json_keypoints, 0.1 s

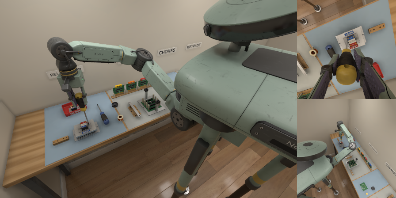R 629 288 209, 0 0 -100, 60 80 0, 30. Base. Camera 66 419 637, 53 -56 -64, -71 -70 3
{"arm": {"points": [628.8, 288.1, 329.5, 613.8, 268.0, 209.4, 644.0, 308.5, 209.5]}, "base": [0.0, 0.0, 0.000]}

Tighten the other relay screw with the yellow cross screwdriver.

{"arm": {"points": [629.6, 289.1, 328.5, 628.4, 278.4, 208.5, 631.4, 298.1, 208.4]}}
